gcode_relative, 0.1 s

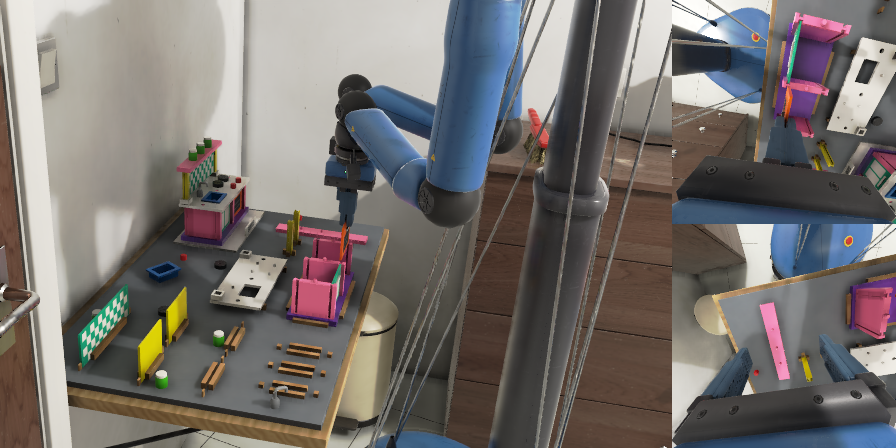R 327 -259 916, 0 0 -100, 0 100 0, 94. L 289 -40 934, 0 0 -100, 100 2 0, 3. Base. Camera 76 1354 1536, 15 -90 -40, -98 -20 7

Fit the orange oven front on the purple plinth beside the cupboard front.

T2 G91 G1 X-0.3 Y-0.6 Z-1.4 A0.0 B0.0 C0.0 S0.0
